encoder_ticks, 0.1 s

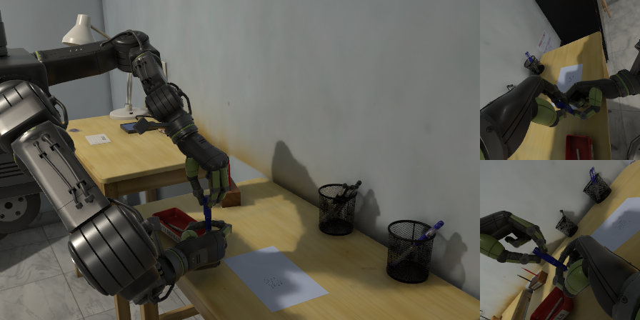R joints 27 71 -91 119 92 57 48, 375 -193 79, 50 87 3, 87 -50 0, 0, tips 17 35 106, 19 56 108, 7 44 69, -10 40 62, -21 40 56. L joints 98 -1 -104 100 63 -47 59, 369 -200 135, -1 -6 -100, -53 85 -4, 5, tips 16 -36 124, 24 -56 125, 6 -55 124, -10 -42 56, -22 -41 51. Torso joints 352. Base. Camera -32 -1092 564, 45 83 -33, 88 -48 -2
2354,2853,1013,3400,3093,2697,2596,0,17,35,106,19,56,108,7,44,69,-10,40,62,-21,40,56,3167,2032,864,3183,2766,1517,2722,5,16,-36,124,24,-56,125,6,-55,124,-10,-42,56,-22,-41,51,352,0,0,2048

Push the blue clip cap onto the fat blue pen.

2354,2853,1014,3400,3094,2697,2595,0,20,55,93,23,36,93,7,43,66,-10,40,59,-21,39,54,3166,2031,864,3182,2766,1517,2721,0,16,-42,122,24,-53,124,6,-52,123,-10,-42,56,-21,-41,51,352,0,0,2048
